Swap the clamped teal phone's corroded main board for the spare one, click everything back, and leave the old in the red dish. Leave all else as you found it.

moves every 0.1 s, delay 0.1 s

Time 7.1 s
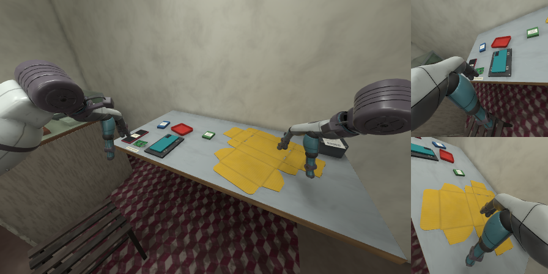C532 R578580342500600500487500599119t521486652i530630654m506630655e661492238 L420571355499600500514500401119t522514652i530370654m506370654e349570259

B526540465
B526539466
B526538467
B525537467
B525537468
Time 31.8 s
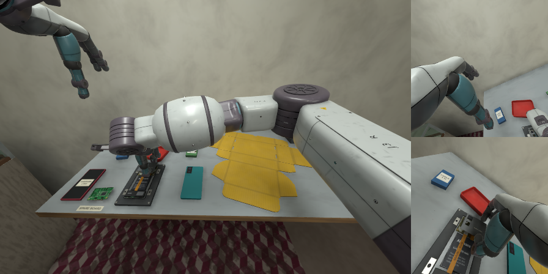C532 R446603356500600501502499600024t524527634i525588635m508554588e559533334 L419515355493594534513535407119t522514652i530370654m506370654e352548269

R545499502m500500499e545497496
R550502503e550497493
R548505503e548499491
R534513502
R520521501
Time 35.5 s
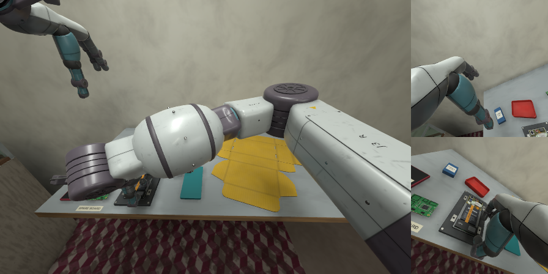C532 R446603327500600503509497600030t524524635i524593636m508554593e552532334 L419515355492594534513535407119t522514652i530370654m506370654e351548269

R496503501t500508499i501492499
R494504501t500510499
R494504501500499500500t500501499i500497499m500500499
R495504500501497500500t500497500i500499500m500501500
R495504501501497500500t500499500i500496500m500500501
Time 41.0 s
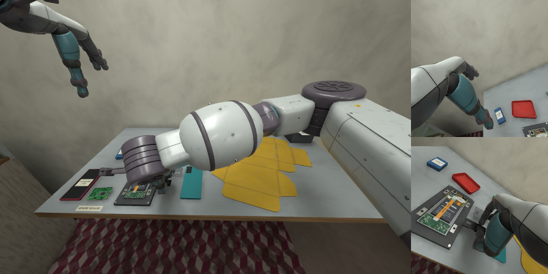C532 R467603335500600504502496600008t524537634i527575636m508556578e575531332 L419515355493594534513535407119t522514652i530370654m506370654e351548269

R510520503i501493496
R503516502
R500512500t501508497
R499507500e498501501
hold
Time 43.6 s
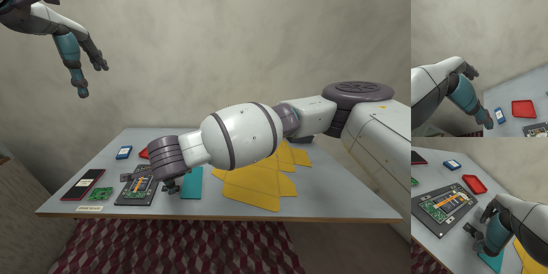C532 R468605336500600504475496597014t524534633i526582636m508554593e587531330 L419515355493594534513535407119t522514652i530370654m506370654e351548269

R486498500499482501500
R485499500500482501500
R485500500500482500500
R485499500500481500500e501497499
R484499500499481501500
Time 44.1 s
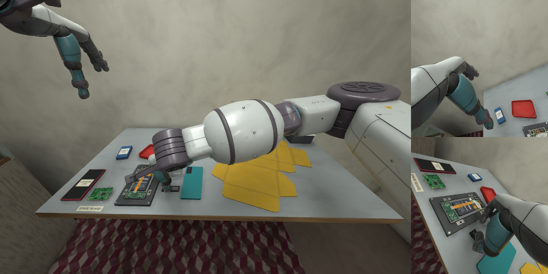C532 R460604336500600503445497583014t524534633i526582636m508554593e589530329 L419516355493594534513535407119t522514652i530370654m506370654e351548268

R484500499499482501500
R485500500499482501500
R485500500500482501500e498497500
R485500500500482501500e496497501
R484500499499481500500e494498502
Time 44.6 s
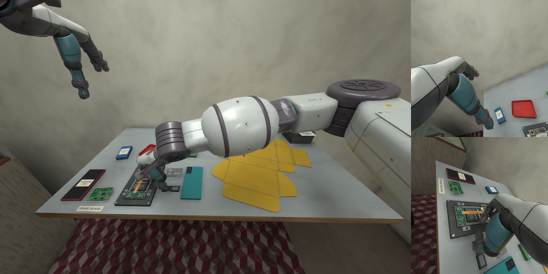C532 R452604336498600502420497560014t524534633i526582636m508554593e589529329 L419516355492594534513535407119t522514652i530370654m506370654e351549268

R485501500499481500500e492500502
R484497502500482501500e493494501
R485499499500482501500e490497502
R485499499499482500500
R484501500499483500500
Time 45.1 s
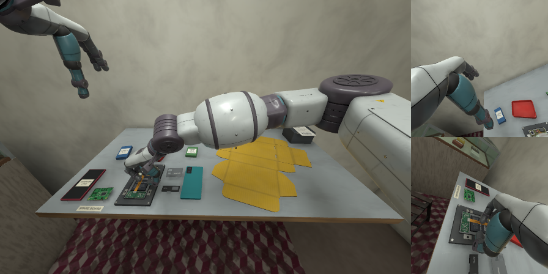C532 R444603336498600501405497531014t524534633i526582636m508554593e584527330 L419515355492594534513535407119t522514652i530370654m506370654e351548269

R482499501500486501500
R485500500500490500500
hold
hold
hold
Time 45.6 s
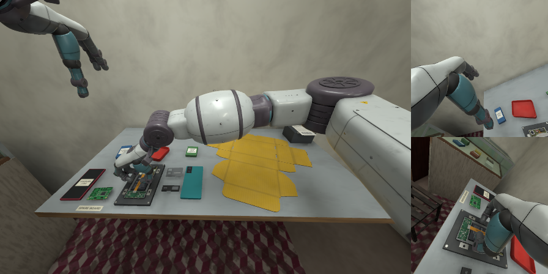C532 R438602336498600500401498513014t524534633i526582636m508554593e578528332 L419515355493594534513535407119t522514652i530370654m506370654e352548269

hold
hold
R497505492t500502500i500498500
R495509485500499499500t500505500i500495500
R495512485500498499500t500502499i500498499m500500499e490502502
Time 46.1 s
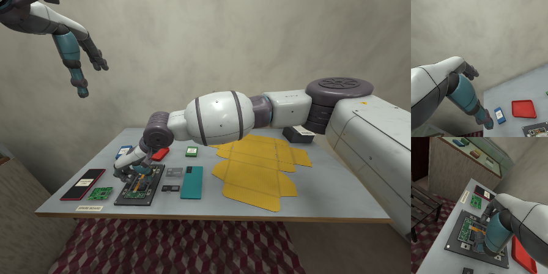C532 R437604334498600500401498513012t524535633i526581636m508554593e577529332 L419515355493594534513535407119t522514652i530370654m506370654e351548269

R497512491t500499500i500499500m500500501e494501501
R498511496t500502500i500499500m500500501
R499507499t500500499i500497500m500500499
Rt501500500i500499500m500500499
R500502500t500499500
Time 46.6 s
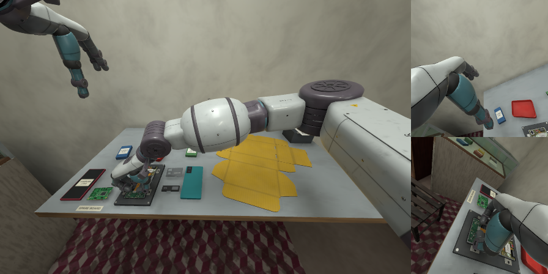C532 R436609330499600500401499511008t524538633i526577635m508554593e575530333 L419515355493594534513535407119t522514652i530370654m506370654e351548269

Rt500502500i500498499
Rt500505498i501495498m500500496
Rt500506498i501495498
Rt501507498i501493498m500500496
Rt501507498i501494498m500500496
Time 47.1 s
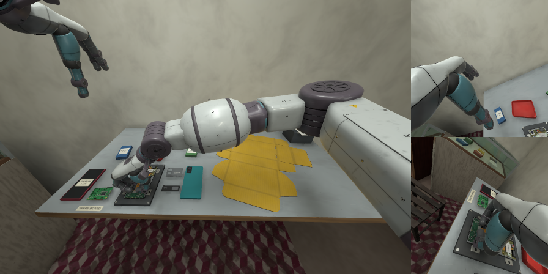C532 R436609330498600500401498511001t524542631i527573633m509554589e575531333 L419515355493594534513535407119t522514652i530370654m506370654e351548269

Rt500499502i500501502m500500505
Rt500498501i500501501m500500505
R500500500t500501500i500498500m500500502
Rt500507497i501493497m500500496
Rt500508497i501492497
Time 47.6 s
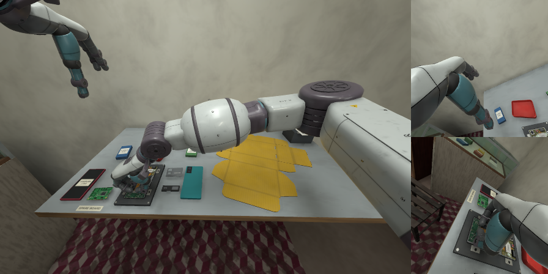C532 R436609330499600500401498511000t525543632i527571634m509554591e575531333 L419515355493594534513535407119t522514652i530370654m506370654e352548269

Rt500500501i500501501m500500503
Rt500504499i500498499m500500502
Rt501507497i501495497m500500498
Rt500508497i501493497
Rt501509497i502492497m500500496
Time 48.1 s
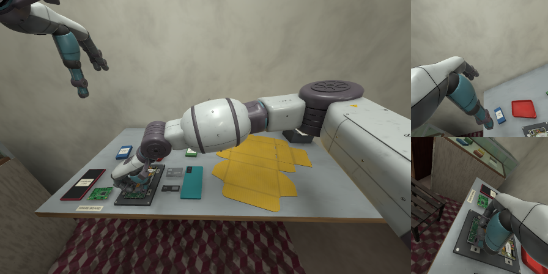C532 R436609330498600500401498511000t525544632i527571634m509554588e575531333 L419515355493594534513535407119t522514652i530370654m506370654e351548269

R500499500m500500496
Rt501509496m500500496
R500499500m500500496
R500498500
R500497500m500501497
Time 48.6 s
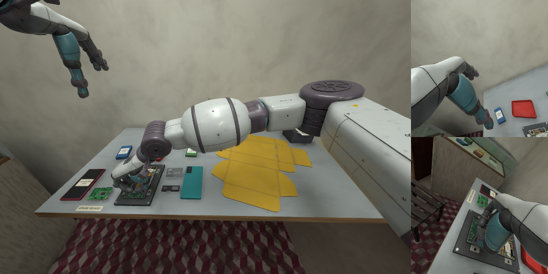C532 R436609330499600500401498512000t525544633i528570635m509554582e575530332 L419515355493594534513535407119t522514652i530370654m506370654e351548269

R500496500t500510495i501491495m500501497
R500496500
R500498499
R499498500
R499497500
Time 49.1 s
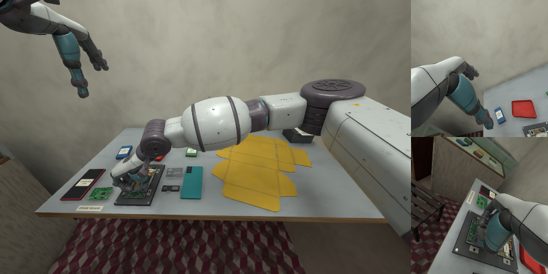C532 R436607330498600500401498511000t524545633i528570636m509555579e575530332 L419515355493594534513535407119t522514652i530370654m506370654e351548269

R500496500
R500496500
R500497500
hold
hold
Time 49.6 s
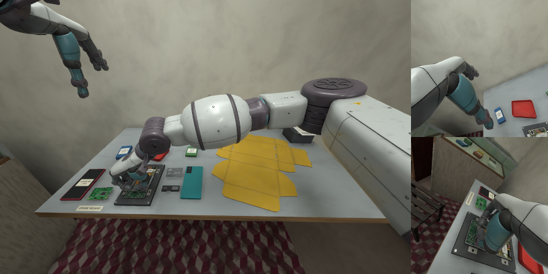C532 R436605330499600500401498511000t524545633i528570636m509555579e575529332 L419515355493594534513535407119t522514652i530370654m506370654e351548269

hold
R506496509t502509496m500501499
R514492519t502508497i501492496
R523493531t501507497e520501496
R529498539i501493497e525504495
R532500544e527507494
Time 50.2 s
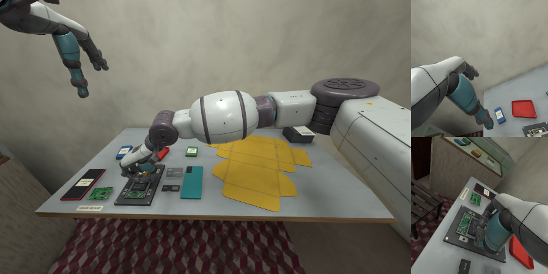C532 R442603339499600501401498511000t524544634i528570636m509556578e580529331 L419515355493594534513535407119t522514652i530370654m506370654e351548269

R533500547e526510494
R534500547e524511494
R534501546e520513495
R532501546e517510495
R530505542
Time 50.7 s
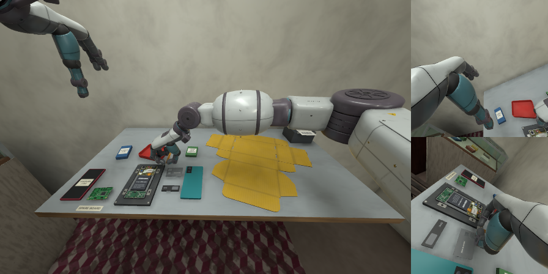C532 R460603363498600500401498511000t524544634i528570636m509556578e593534328 L419515355493594534513535407119t522514652i530370654m506370654e351548269

R523511532t501506497i500494497
R514519519
R506520509
R502515504
R500510501
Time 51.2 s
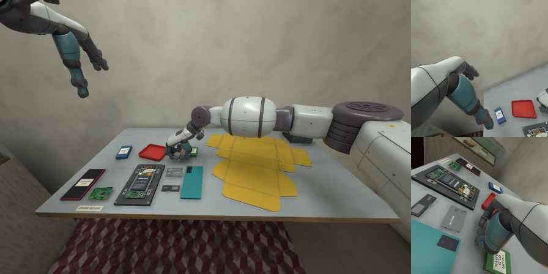C532 R469610375498600500401498511000t524544634i527570636m509556578e597541327 L419515355493594534513535407119t522514652i530370654m506370654e351548269

R499507499
R500504499
R500502499e500497500
hold
hold
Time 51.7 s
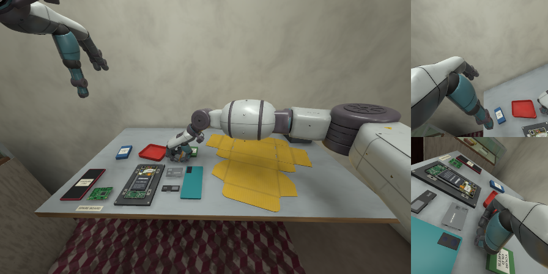C532 R468613375498600500401498511000t524544634i527570636m509556578e597543327 L419515355493594534513535407119t522514652i530370654m506370654e351548269

Rt501505498i501495497
Rt500502499i500498499
Rt500499500i500501500
hold
Rt500498500i500502500
Rt500497500i499504500m500499504
Rt500495500i499506500
Ri499506500m500499508
Rt500498500i500503500m500499508
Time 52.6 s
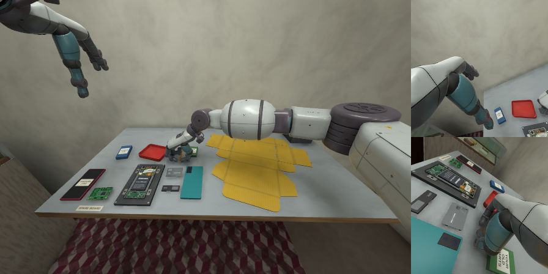C532 R468613375498600500401498511005t524540634i526575636m509555582e597542327 L419515355493594534513535407119t522514652i530370654m506370654e351548269

Rm500499508
R500499500m500500506
R500494500
R499487500m500500502
R496480496500499500500
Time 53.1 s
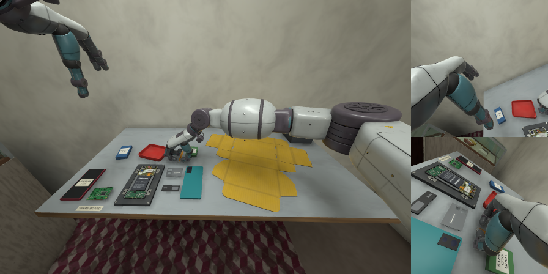C532 R468611375498600500401498512006t524539634i527577636m509554592e597542327 L419515355493594534513535407119t522514652i530370654m506370654e351548269

R490477490500498500500m500500501
R479482480500497500500e490487503
R469490471500497500500e484488505
R463497465500497500500e477490507
R462500463500497500500e476493507
